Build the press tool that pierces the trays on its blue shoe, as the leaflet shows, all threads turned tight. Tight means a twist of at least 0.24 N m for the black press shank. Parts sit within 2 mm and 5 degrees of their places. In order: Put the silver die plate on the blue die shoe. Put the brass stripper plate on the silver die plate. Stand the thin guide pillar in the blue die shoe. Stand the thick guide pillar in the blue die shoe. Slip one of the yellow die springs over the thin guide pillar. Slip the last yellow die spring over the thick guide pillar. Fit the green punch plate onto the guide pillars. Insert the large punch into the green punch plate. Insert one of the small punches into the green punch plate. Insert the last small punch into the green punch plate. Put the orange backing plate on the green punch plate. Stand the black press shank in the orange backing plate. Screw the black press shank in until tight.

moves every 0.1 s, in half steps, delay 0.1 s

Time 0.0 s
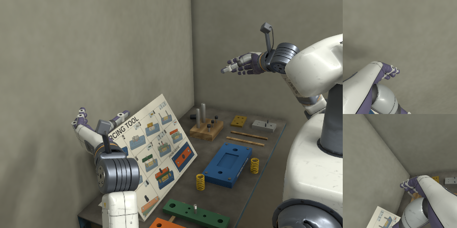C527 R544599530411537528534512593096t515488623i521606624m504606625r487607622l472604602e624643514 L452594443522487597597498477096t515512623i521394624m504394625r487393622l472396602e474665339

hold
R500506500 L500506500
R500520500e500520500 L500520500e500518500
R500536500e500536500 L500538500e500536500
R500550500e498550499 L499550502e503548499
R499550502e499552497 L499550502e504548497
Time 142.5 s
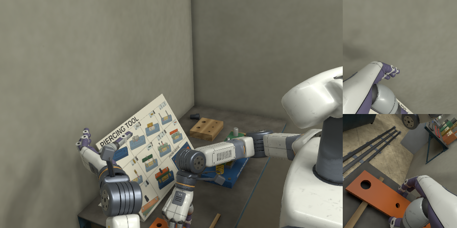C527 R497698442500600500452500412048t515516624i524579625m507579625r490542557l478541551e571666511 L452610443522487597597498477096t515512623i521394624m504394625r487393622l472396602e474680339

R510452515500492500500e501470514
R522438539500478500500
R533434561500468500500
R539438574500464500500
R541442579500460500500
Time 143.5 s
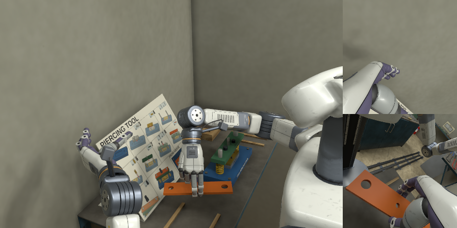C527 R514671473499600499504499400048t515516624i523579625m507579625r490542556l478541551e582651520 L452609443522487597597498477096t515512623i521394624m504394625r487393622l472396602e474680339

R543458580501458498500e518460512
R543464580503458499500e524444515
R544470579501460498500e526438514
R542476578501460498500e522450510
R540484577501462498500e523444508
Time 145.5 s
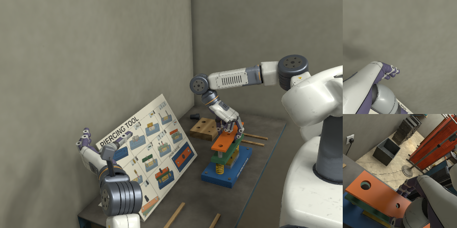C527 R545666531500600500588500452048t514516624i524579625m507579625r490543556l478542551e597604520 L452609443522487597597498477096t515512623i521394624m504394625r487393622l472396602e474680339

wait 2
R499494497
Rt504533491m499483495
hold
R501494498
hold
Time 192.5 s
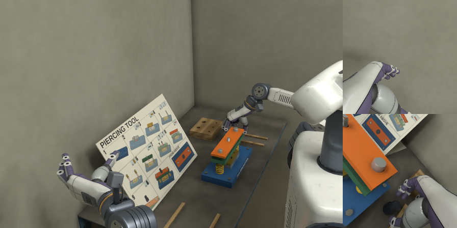C527 R559692571500600500401500517044t515518624i524576625m506577625r490540566l479539560e643646514 L447609417496487599600498504096t515512623i521394624m504394625r487393622l472396602e495680322

R500544500e497516497
R499530501
R500514500
hold
R499500499
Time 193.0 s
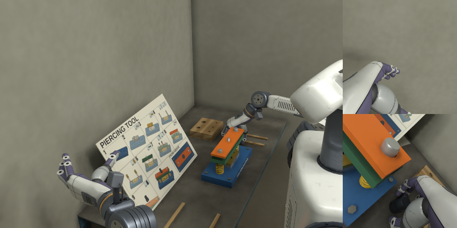C527 R559699571500600500401500517044t515518624i524576625m506577625r490540566l479539560e643648514 L447609417496487599600498504096t515512623i521394624m504394625r487393622l472396602e495680322

R500500500500498500500
hold
hold
hold
Rt500505500i500495500m500495500
hold
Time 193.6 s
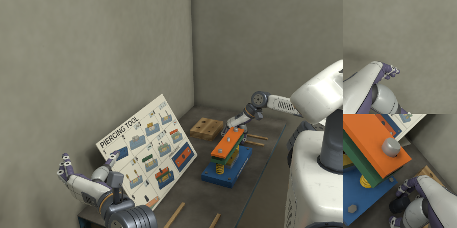C527 R559699571500600500401500516042t515518624i524575625m506576625r490540566l479539560e643648514 L447609417496487599600498504096t515512623i521394624m504394625r487393622l472396602e495680322

Rt500505500m500495500
Rt500504500i500496500m500495500
Rt500504500i500496500m500495500
Rt500504500i500496500m500495500
Rt500504500i500496500m500495500
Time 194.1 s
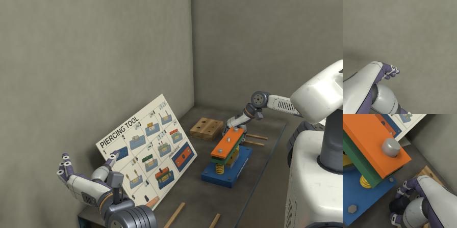C527 R559699571500600500401500516028t515525624i524568625m506568625r490540566l479539560e643648514 L447609417496487599600498504096t515512623i521394624m504394625r487393622l472396602e495680322

Rt500504500i500496500m501500500
Rt500503499i500499500m500499499r500500499
Rt501508498i500498499m500497498r500500497l500501498
Rt501510497i499497498m500495498l501500497
Rt501509498i499496499r500500497l501501497
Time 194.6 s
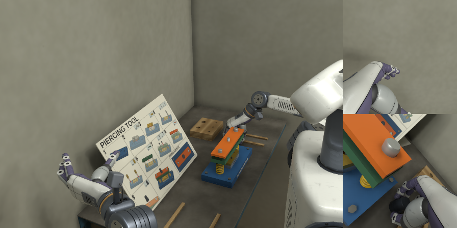C527 R559699571500600500401500516025t515527624i524567625m506567625r490540563l479539557e643648514 L447609417496487599600498504096t515512623i521394624m504394625r487393622l472396602e495680322

Rt501509498i499495499m500495499r500500497l501501498
Rl500500498
Rt501509498m500494499r500500497l500500498
Rt501510498l500500498
Ri500495499r500500497l500501498
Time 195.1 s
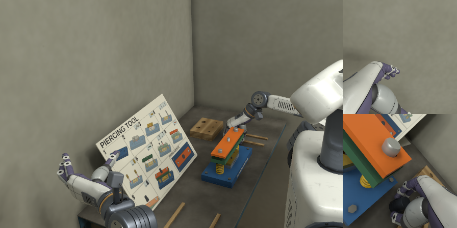C527 R559699571500600500401500516024t515527624i524567625m507566625r491540560l479540554e643648514 L447609417496487599600498504096t515512623i521394624m504394625r487393622l472396602e495680322

R500498500l500501498
R500484500t501511497r499501498l500501498
R499466499i499495499m499495498l500501498
R496434493500498500500r500501499
R495406487500494500500
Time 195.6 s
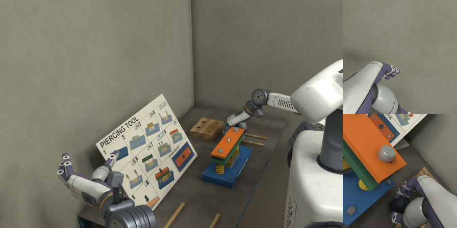C527 R559693571500600500401500516024t515527624i524567625m506566625r490541557l478542551e643647514 L447609417496487599600498504096t515512623i521394624m504394625r487393622l472396602e495680322

R493390482500490500500r500501499e496486507
R492388479500488500500e489492512
R491388472500486500500
R488392463500482500500r500502499
R482404449500474500500
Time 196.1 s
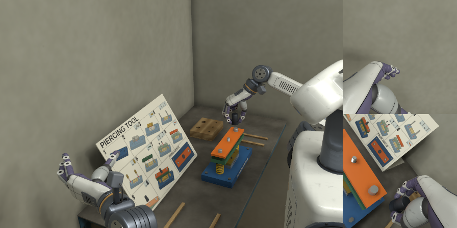C527 R557665564500600500400500504024t516528624i524567625m506566625r490542556l478542551e640643517 L447609417496487599600498504096t515512623i521394624m504394625r487393622l472396602e495680322

R477422437500468500500
R474452428499464499500
R474478423499460499500e483500512
R473498421500460500500e487506507
R473510421499460501500e493504504
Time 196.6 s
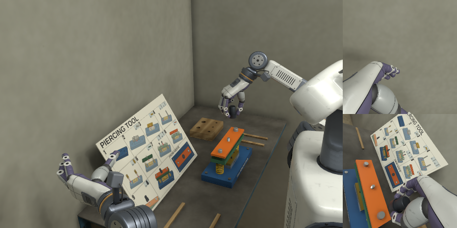C527 R550654544500600501405500469024t516528624i524567625m506566625r490543556l478542551e636642520 L447609417496487599600498504096t515512623i521394624m504394625r487393622l472396602e495680322

R473528424497462500500e493502504
R474542431499466499500
R483544454500476500500
R492538476499488501500
R500522492499496501500
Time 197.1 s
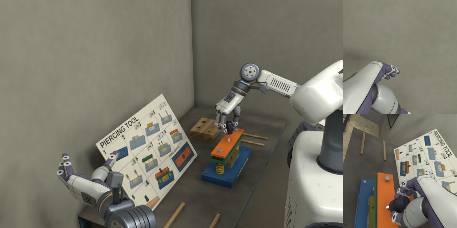C527 R546663531500600500414500449024t516528624i524567625m506566625r490543556l478542551e636642521 L447609417496487599600498504096t515512623i521394624m504394625r487393622l472396602e495680322

hold
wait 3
R499500501
R499504501
R499508501
R500510500
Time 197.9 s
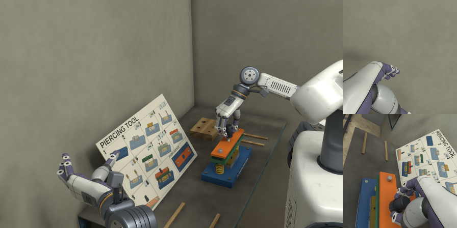C527 R545664531500600500414500449024t516528624i524567625m506566625r490543556l478542551e637642520 L447609417496487599600498504096t515512623i521394624m504394625r487393622l472396602e495680322

R500510500
R500510500
R500510500
R500510500t500510498i499493498
R500510500
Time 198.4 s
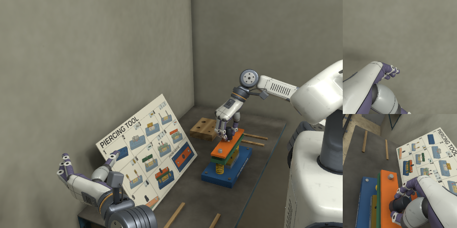C527 R545668532500600500414500449024t515528624i524567625m506566625r490543556l478542551e637642520 L447609417496487599600498504096t515512623i521394624m504394625r487393622l472396602e495680322

R500508500
R500504500
R500498500
hold
hold
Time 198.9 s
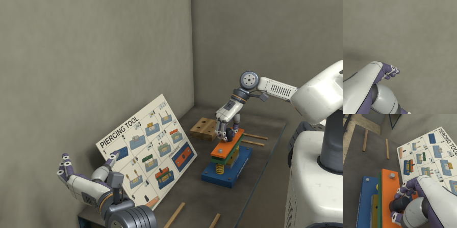C527 R545668531500600500414500449024t515527624i524567625m506565625r490543556l478542551e638642520 L447609417496487599600498504096t515512623i521394624m504394625r487393622l472396602e495680322

hold
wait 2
R501498501500506500500t500513496i499493498m500495498r499500500
R503498500500518500500t501522493i498489497m500491496r499499501
R503498500500550500500t502525491i498487496m500489495
R503498500500582500500t503526491i498485496m500487495e543504464
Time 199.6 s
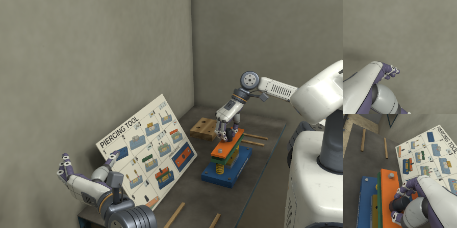C527 R546668531500600500407500464022t514528624i524566625m506565625r490543556l478542551e641642517 L447609417496487599600498504096t515512623i521394624m504394625r487393622l472396602e495680322

R501498499500602500500r500501499
R501498499500606500500e533494471
R501498499500604500500t504524492i497486496
R501498499500602500500t504521493i498488496m500489496e499484504
R500498497501604499500t504519494m500490496
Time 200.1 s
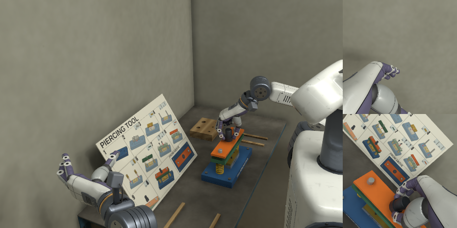C527 R546668531500600499410500543022t514529624i524566625m506565625r490543556l478542551e647640512 L447609417496487599600498504096t515512623i521394624m504394625r487393622l472396602e495680322

R500498497500606500500t504518495i498489497e451474545
R499498499500608500500t504517495m499491497
R499498499500602500500i498490497e407476566
R499498499501570499500
R499498499501532499500t503517495m500492497
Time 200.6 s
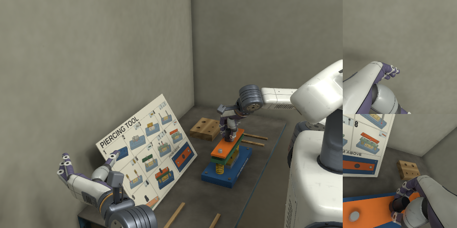C527 R546668531499600500480500598023t514528624i524566625m506565625r490543556l478542551e632634524 L447610417496487599600498504096t515512623i521394624m504394625r487393622l472396602e495680322

Rt504517495
hold
hold
hold
Re500482500
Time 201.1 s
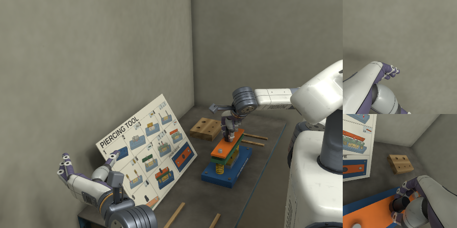C527 R546668531499600500483500599023t514528624i524566625m506565625r490543556l478542551e630634525 L447609417496487599600498504096t515512623i521394624m504394625r487393622l472396602e495680322

Re503472500
Re504466498 Le500502500
Re504466496
R500498500499500499500t505518495i498490497e506466497
Re503468497
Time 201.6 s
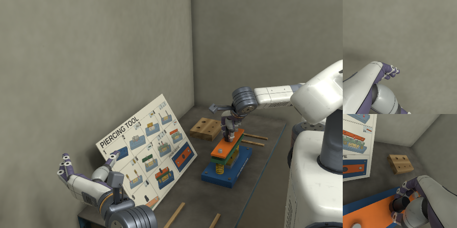C527 R546668531500600500483500599023t514528624i524566625m506565625r490543556l478542551e632626524 L447609417496487599600498504096t515512623i521394624m504394625r487393622l472396602e495680322

Re503470497
Re504466496
Re503462494
Re501460493
R499500499500498500500t502512497i499493498m500495498e504464493
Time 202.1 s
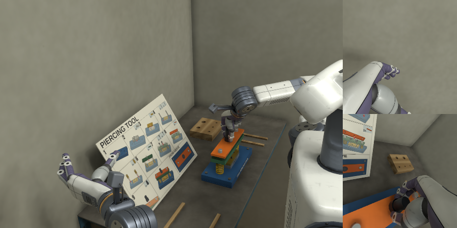C527 R546668531500600500483500599023t516528624i524566625m506564625r490543556l478542551e632616523 L447609417496487599600498504096t515512623i521394624m504394625r487393622l472396602e495680322

R500506500500492500500t500503500i500498500m500499500e507476490
R499510501500476500500t500498500i500501500m500502500
R499510501500440500500t500497500i500504500m500504500
R500506500499410501500t500494500i500507500m500508500r500499501l500500501
R501502499499404501500t500494500m500507500r500498504l501498503e566464433
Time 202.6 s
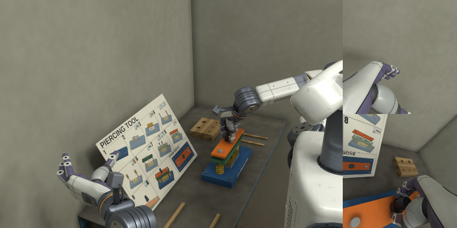C527 R545670531501600499448501585031t515523625i524570625m506569625r490543556l478542551e641610515 L447610417496487599600498504096t515512623i521394624m504394625r487393622l472396602e495680322

R503500500499412501500t500497500i500503500m500504500r500499503l501498505e537444444
R500500500500420500500r500498506l500499503e519442460
R500498503501424501500i500499500r500500504l500500502
R500500503500426503500r500500504l500500502
R503500503500428503500r500500502
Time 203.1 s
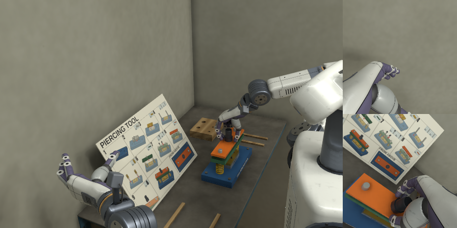C527 R546670531501600500405501531038t515520625i524573625m506573625r490541563l478540556e647602507 L447609417496487599600498504096t515512623i521394624m504394625r487393622l472396602e495680322

R501500501499422501500r500500502l500500502
R499500499500412500500r500500502
R496500499500402500500r500500502l501500502
R497500500500392500500r500499501
R500502500500384500500
